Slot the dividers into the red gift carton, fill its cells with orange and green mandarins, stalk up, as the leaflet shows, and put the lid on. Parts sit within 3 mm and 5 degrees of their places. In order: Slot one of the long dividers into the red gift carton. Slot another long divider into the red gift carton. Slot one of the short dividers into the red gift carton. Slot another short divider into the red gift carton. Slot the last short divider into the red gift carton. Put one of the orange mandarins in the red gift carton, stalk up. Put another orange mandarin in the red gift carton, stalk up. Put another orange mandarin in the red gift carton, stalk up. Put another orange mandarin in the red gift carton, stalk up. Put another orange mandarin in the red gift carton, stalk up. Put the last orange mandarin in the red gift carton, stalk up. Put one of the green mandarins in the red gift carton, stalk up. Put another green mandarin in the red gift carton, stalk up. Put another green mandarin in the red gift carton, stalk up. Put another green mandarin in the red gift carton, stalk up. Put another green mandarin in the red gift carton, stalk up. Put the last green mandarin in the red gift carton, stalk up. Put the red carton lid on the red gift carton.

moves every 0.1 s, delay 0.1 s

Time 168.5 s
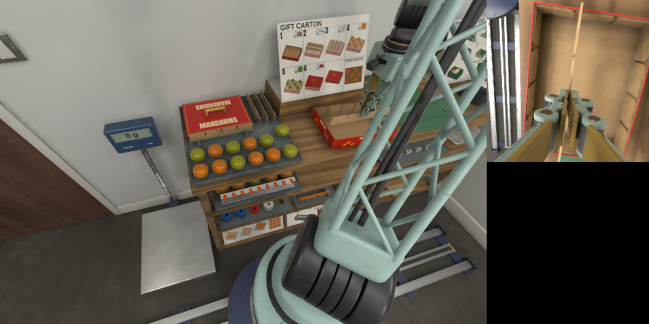C552 R623631421505600501481500598002e580460349

hold
R499502498
R499503497
R499504498
R499504499
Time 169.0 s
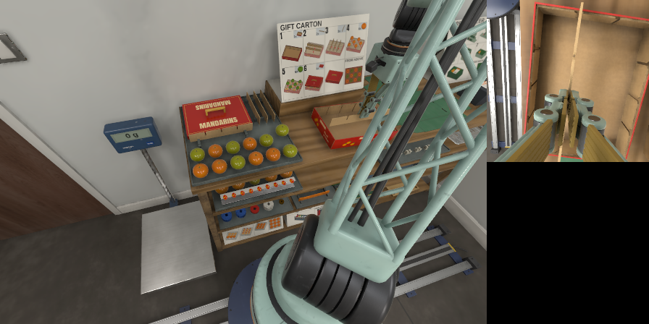C552 R622632420505600501481500598002e580460349

R500506500
R500508500
R499508500
R497506499
R498506499500500501500
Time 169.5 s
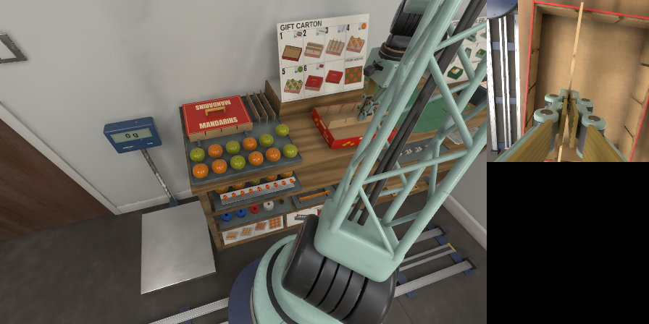C552 R622636420505600501481500598002e581462351

R500508500
R502511501500500502500
R502512501500500503500
R502514500500500503500
R501515500500500503500
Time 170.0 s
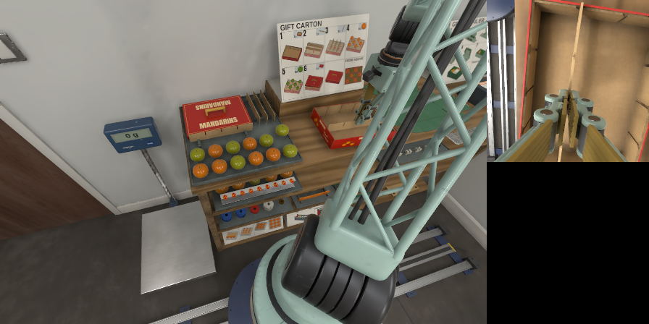C552 R622641420501600500481500598002e584464354

R501514500500500501500
R501512500
R500510500
R500506500
R500503500
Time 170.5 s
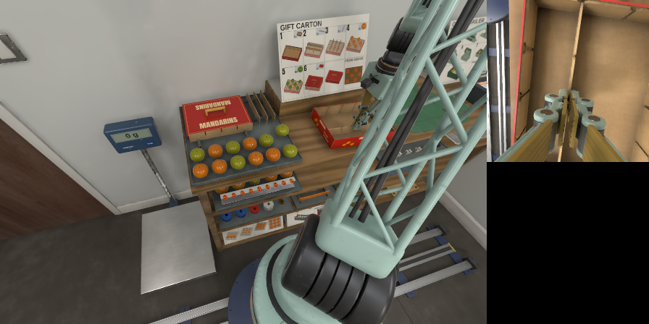C552 R622648420500600500481500598002e588468359

R500502500
hold
hold
R500500500
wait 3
R500500500500500500513
hold
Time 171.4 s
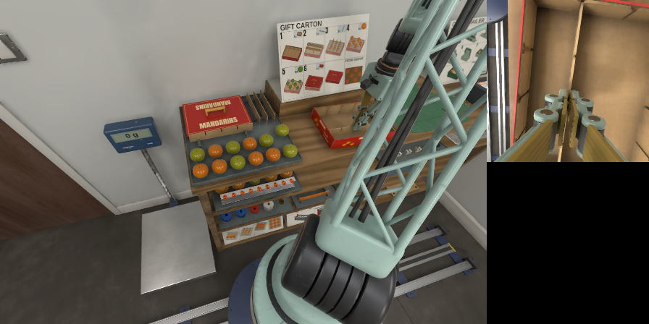C552 R622649420499600500481500598002e588469359

hold
hold
hold
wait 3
R500493500
R500483500
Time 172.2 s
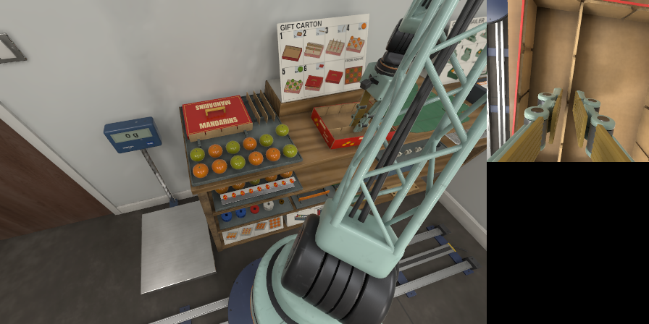C552 R622649420500600500481500598019e588469359

R500470500
R497463500
R487463499
R476467499
R463476499499499500500
